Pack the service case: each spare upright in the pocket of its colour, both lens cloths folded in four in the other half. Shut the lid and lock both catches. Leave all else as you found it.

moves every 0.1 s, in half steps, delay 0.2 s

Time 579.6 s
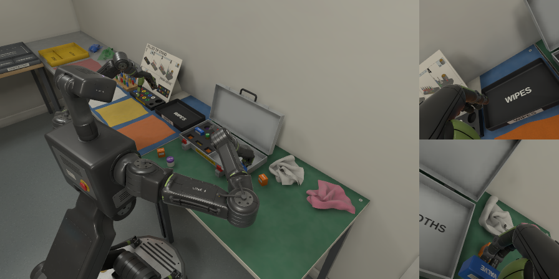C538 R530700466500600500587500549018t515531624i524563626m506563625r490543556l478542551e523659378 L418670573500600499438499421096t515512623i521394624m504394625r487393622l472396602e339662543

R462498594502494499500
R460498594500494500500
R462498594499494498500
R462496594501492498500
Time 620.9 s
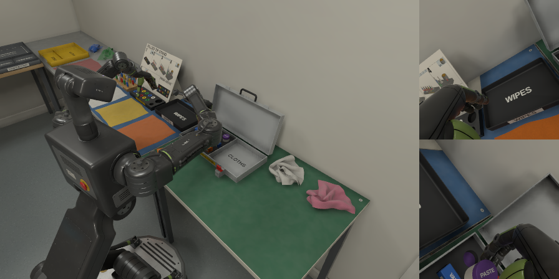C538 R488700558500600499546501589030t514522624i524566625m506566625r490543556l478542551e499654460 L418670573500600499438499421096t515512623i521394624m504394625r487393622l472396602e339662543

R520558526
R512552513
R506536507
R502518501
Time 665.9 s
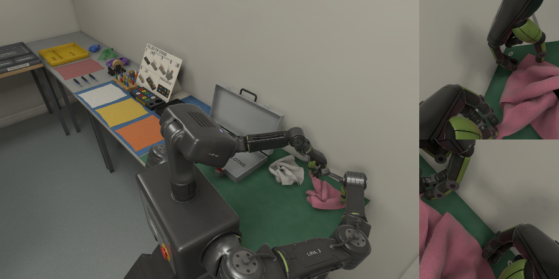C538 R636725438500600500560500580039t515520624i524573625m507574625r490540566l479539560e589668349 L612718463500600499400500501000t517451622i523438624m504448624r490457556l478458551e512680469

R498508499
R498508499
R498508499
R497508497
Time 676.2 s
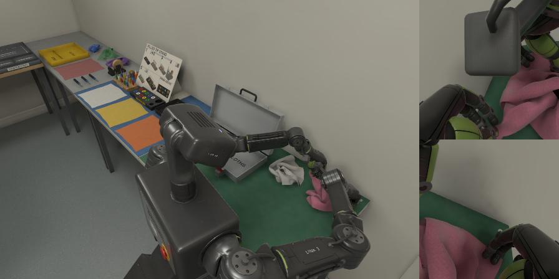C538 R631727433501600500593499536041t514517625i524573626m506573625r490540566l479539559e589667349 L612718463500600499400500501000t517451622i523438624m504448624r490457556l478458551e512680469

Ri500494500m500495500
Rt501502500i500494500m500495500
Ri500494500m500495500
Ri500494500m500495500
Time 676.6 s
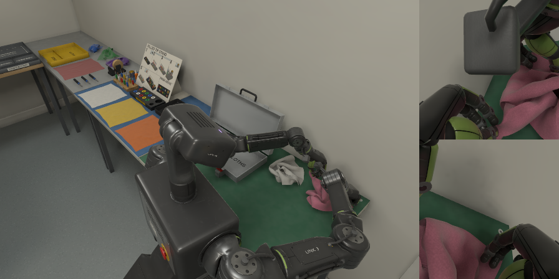C538 R631727433501600500593499536034t514517625i524565626m506566626r490540566l479539559e589667349 L612718463500600499400500501000t517451622i523438624m504448624r490457556l478458551e512680468

R499504498i500494500m500494500
Ri500493500m500494500
Ri500492499m500494499
Ri499492499m500494500
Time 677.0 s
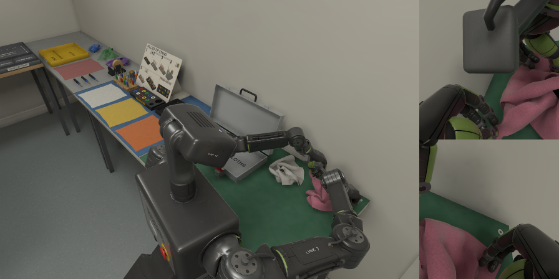C538 R631727434501600500593499536029t514516625i524560626m506560626r490540566l479539559e589667350 L612718463500600499400500501000t517451622i523438624m504448624r490457556l478458551e512680468

R495506497i499497499m500495500
R495506497m500495500
Rm500494500
Rt501512498i499493498m500497498
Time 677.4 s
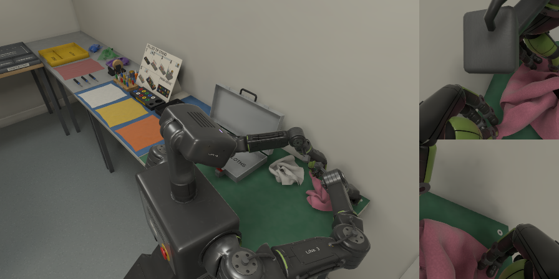C538 R632727433501600501593499536022t515517625i524555627m506553626r490540566l479539559e589667349 L612718463500600499400500501000t517451622i523438624m504448624r490457556l478458551e512680468

Rt502524495i497486496m499493495r500500498l500500498
Rt504535489i496482493m499489492r500500497
Rt504532489i496486494m499489494r500500497l501500497
R499504498i498487494r500500497
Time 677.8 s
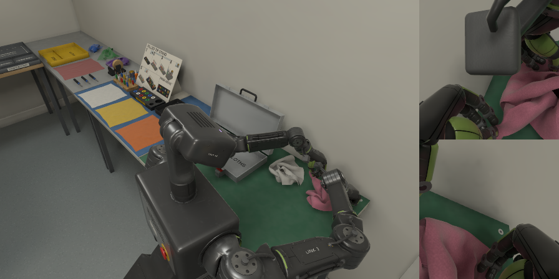C538 R631727433501600500593499536008t514525624i523548625m506546623r490540565l479539559e589667349 L612718463500600499400500501000t517451622i523438624m504448624r490457556l478458551e512680469

R499504498i499486493m499492496r500500497l501500498
Rt503518493m499493497r500500497l500500498
Rt503519492r500500497l500500498
R498504501t503520492r500501497l500500498
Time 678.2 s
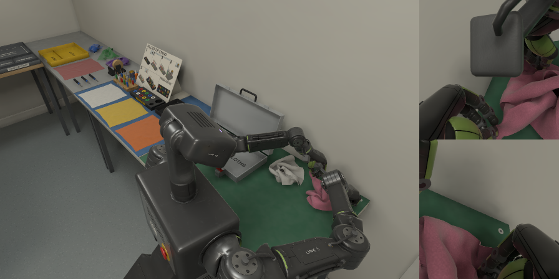C538 R631728433501600500593499536000t515540621i522544623m505539620r490540562l479540556e589668349 L612718463500600499400500501000t517451622i523438624m504448624r490457556l478458551e512680468

Rl500501498
R498506499r500501498l500501498
Rt503521491
Rr499501499l500501499
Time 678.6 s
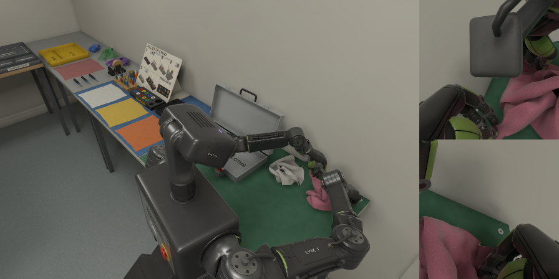C538 R631728433501600500593499536000t515540621i522545624m505539621r490540558l479540552e589668349 L612718463500600499400500501000t517451622i523438624m504448624r490457556l478458551e512680468

R498504501
Rr500502499
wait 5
R498484501499490502500
R498472501499482504500
R500474500501486502500
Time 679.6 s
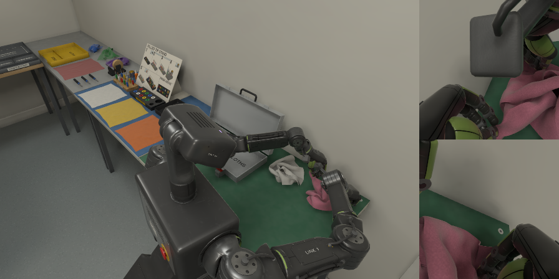C538 R631728433501600500593499536000t515540621i522545624m505539621r490543556l478541551e589668349 L612718463500600499400500501000t517451622i523438624m504448624r490457556l478458551e512680468

hold
hold
Ri496487493m499496496
Ri497489494m500498496
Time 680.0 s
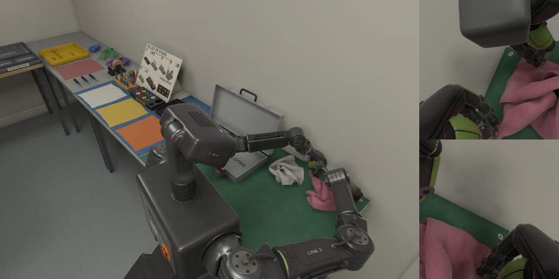C538 R631724433500600500590500544000t516541621i523546624m505539621r490543556l478541551e590666347 L612718463500600499400500501000t517451622i523438624m504448624r490457556l478458551e512680469

Ri497489494
R502492499t502512495i499494497m500503500r499500501l500500501
R507484502t500491501i504509501m500519505r499499502
R510476506t500473503i505528502m500534506r500499505l500499505
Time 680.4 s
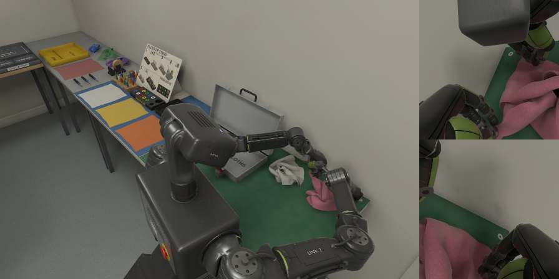C538 R631724433500600500590500544000t515543621i519549625m505541620r490543556l478541551e590666347 L612718463500600499400500501000t517451622i523438624m504448624r490457556l478458551e512680469

R510476506t499470503i503531501m500536505r500498508l501498507
R507482502t499477502i501520500m501522501
Ri500509499r500499504l501499503
Ri499503499r500500502
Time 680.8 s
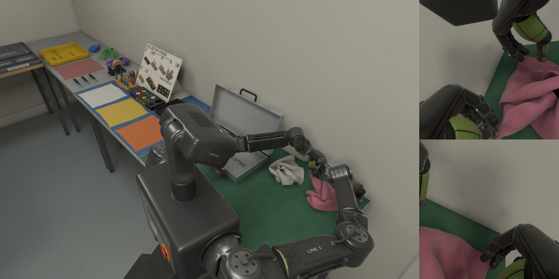C538 R633720435500600500590500544037t515521623i524574627m505573626r490541562l478540556e590664349 L612718463500600499400500501000t517451622i523438624m504448624r490457556l478458551e512680469

Rt500499500l500500501
hold
Rt501501500i500499499m500500499
Ri500499500
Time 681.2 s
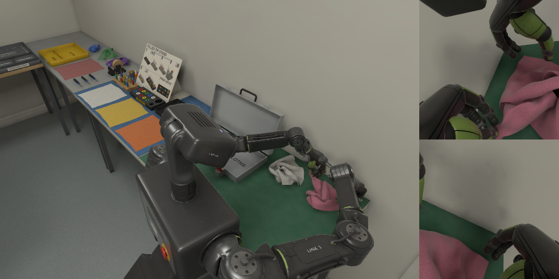C538 R634720435500600500590500544056t515511624i524582625m506582625r490540566l479539560e590663349 L612718463500600499400500501000t517451622i523438624m504448624r490457556l478458551e512680469

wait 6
L495486497
L495476497
L493464496500498500500
L490456494
L491450496502498499500
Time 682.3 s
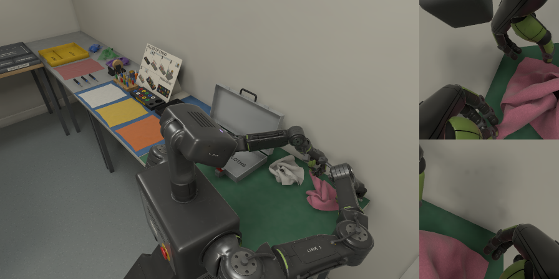C538 R634720435500600500590500544055t515512624i524582626m506582625r490540566l479539560e590663349 L612717463500600499400500501000t517451622i523438624m504448624r490457556l478458551e512680469

L492448494
L492450494500498500500
L490450494
L491454496500498500500
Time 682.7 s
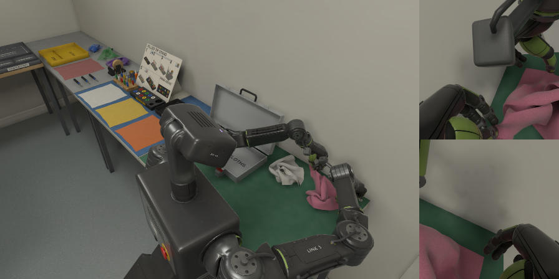C538 R634720435500600500590500544055t515512624i524582626m506582625r490540566l479539560e590663349 L610706462500600500400500500000t517451622i523438624m504448624r490457556l478458551e512676471

L493460496
L495470497
L495480497
L495488497
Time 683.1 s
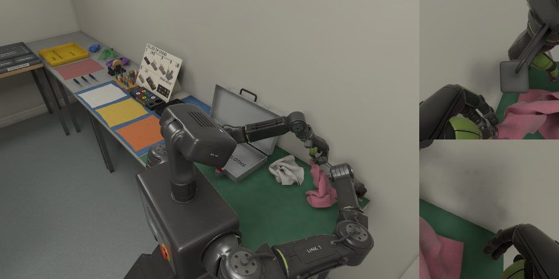C538 R634720435500600500590500544055t515512624i524582626m506582625r490540566l479539560e590663349 L609697462500600500400500498000t517451622i523438624m504448624r490457556l478458551e513672472

hold
hold
hold
hold
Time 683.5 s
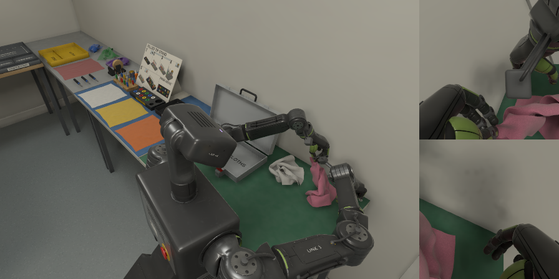C538 R634720435500600500590500544055t515512624i524582626m506582625r490540566l479539560e590663349 L608694461500600500400500498000t517451622i523438624m504448624r490457556l478458551e513671472

hold
R498492499e497494505 L499490498e502488499
R498478499e497482505 L499478498e502476499
R498462499e497466505 L498460499e502462499
R498450499e499456504 L498450499e503454497
